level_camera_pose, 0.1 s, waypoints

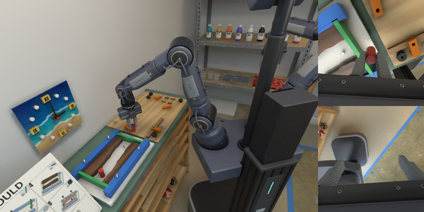R 629 455 1048, 0 100 0, 98 0 20, 110. L -183 620 749, 1 100 0, 87 -1 49, 20. Base. Camera 1591, -4 56 83, 100 7 0
R657614512500600500598500520110 L454655437501600500587499549020 B500500500

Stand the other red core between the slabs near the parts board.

L442659421500600500582500557000
